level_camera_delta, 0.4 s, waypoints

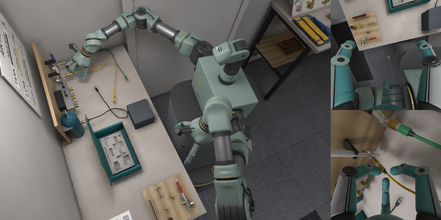R -439 1085 793, -57 78 -26, 71 63 32, 22, tips 0 -19 133, 17 10 133, -17 9 133. L 152 834 307, -16 99 -5, -66 -7 75, 142, tips 0 82 147, 71 -41 147, -71 -41 147. Base. Camera 1166, 5 88 47, 100 -6 0

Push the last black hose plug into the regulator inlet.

R506489502500500500501t500499500i500500500m499501500 L500500500 B500500500
